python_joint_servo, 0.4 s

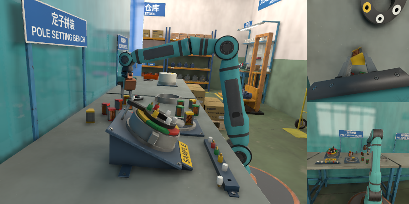R joints -9 9 95 0 75 -121, 734 112 52, 0 0 -100, -77 -64 0, 37. Base. Camera 139 1194 321, 35 -91 -23, -93 -37 6
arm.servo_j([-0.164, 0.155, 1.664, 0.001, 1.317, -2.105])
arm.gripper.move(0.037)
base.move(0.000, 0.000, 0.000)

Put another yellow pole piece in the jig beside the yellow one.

arm.servo_j([-0.173, 0.132, 1.639, 0.001, 1.367, -2.105])
arm.gripper.move(0.026)
